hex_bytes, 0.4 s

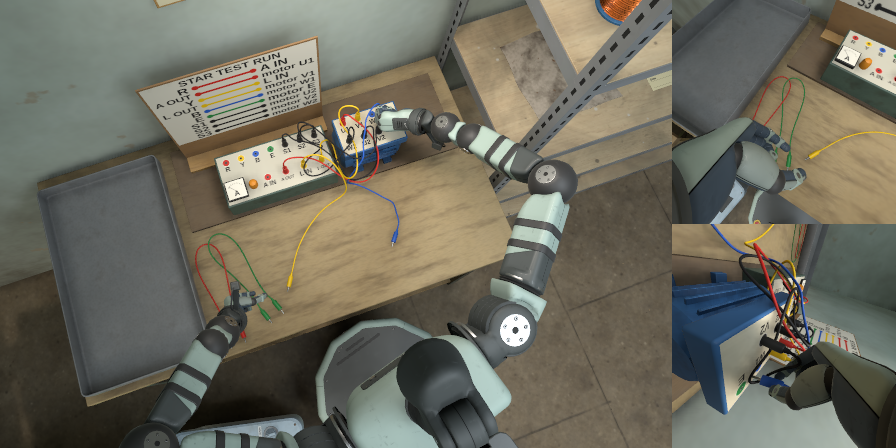R 116 1256 609, -27 57 78, -94 0 -33, 0, tips 10 31 104, 13 50 105, 6 38 52, -8 36 47. L -191 1256 133, 66 65 38, 74 -65 -17, 17, tips 13 -19 104, 13 -60 105, 5 -37 62, -8 -34 56. Base. Camera 2268, 0 97 24, 100 0 0

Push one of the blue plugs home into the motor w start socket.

7C3909835800800800FF3800800800800800800800800800800800800800800800800800800C8D800800800800800800800800800800800800800800800
